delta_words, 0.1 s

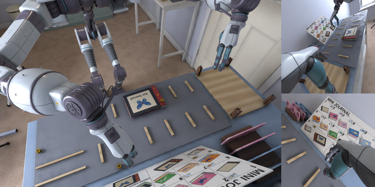R -78 570 168, 0 100 0, 65 0 -76, 25, tips 21 35 154, 34 81 155, 9 81 154. L 376 508 603, 0 100 0, 34 0 94, 119, tips 22 14 152, 30 -130 154, 6 -130 154. Base. Camera 1449, -2 80 60, 100 3 0

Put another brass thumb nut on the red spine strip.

R left 19 down 16 near 29 cw 2 open 1t500499500i500500500m500500500 L right 0
